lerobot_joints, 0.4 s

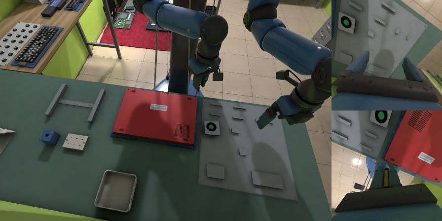R joints -48 8 98 0 -105 -167, 348 85 118, 0 0 -100, 58 -81 0, 18. L joints 17 11 97 0 -108 0, 480 339 135, 0 0 -100, -30 95 0, 94. Torso joints 787. Base. Camera 794 19 633, -51 -7 -86, -16 99 2
{"right_j1.pos": -48.3, "right_j2.pos": 7.8, "right_j3.pos": 97.6, "right_j4.pos": -0.2, "right_j5.pos": -105.2, "right_j6.pos": -167.5, "right_grip.pos": 19, "left_j1.pos": 17.2, "left_j2.pos": 10.7, "left_j3.pos": 97.0, "left_j4.pos": 0.0, "left_j5.pos": -107.6, "left_j6.pos": 0.2, "left_grip.pos": 100, "t1.pos": 787.1, "forward.pos": 0.0, "left.pos": 0.0, "turn_left.pos": 0.0}

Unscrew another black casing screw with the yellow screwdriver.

{"right_j1.pos": -40.0, "right_j2.pos": 6.0, "right_j3.pos": 99.8, "right_j4.pos": -0.1, "right_j5.pos": -105.6, "right_j6.pos": -157.1, "right_grip.pos": 0, "left_j1.pos": 17.1, "left_j2.pos": 10.7, "left_j3.pos": 96.9, "left_j4.pos": 0.0, "left_j5.pos": -107.6, "left_j6.pos": 0.2, "left_grip.pos": 100, "t1.pos": 787.1, "forward.pos": 0.1, "left.pos": -0.2, "turn_left.pos": 0.0}
